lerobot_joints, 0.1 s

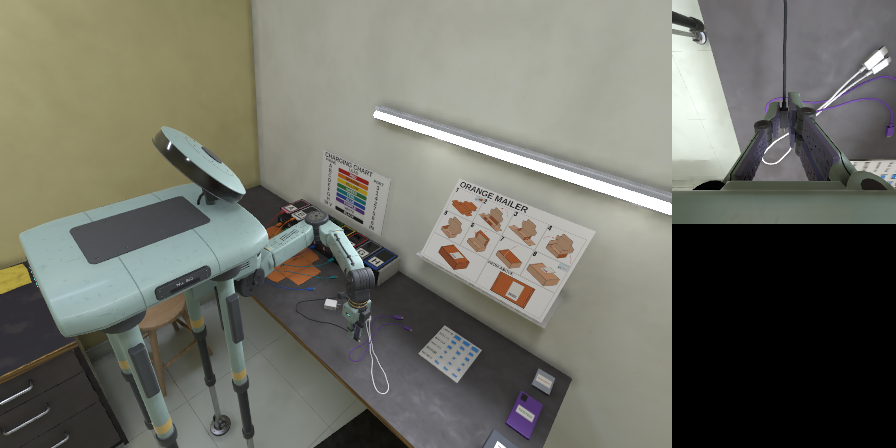R joints -10 95 82 126 -98 -93 -25, 455 -313 845, 0 -1 -100, 100 -2 0, 10. Torso joints 611. Base. Camera -204 -777 1808, 63 56 -55, 70 -71 8
{"j1.pos": -9.5, "j2.pos": 94.6, "j3.pos": 82.2, "j4.pos": 125.7, "j5.pos": -98.1, "j6.pos": -93.3, "j7.pos": -25.3, "grip.pos": 8, "t1.pos": 611.0, "forward.pos": 0.0, "left.pos": 0.0, "turn_left.pos": 0.0}

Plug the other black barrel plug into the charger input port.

{"j1.pos": -13.4, "j2.pos": 97.8, "j3.pos": 76.3, "j4.pos": 126.0, "j5.pos": -104.7, "j6.pos": -96.0, "j7.pos": -27.9, "grip.pos": 5, "t1.pos": 614.0, "forward.pos": 0.0, "left.pos": 0.0, "turn_left.pos": 0.0}
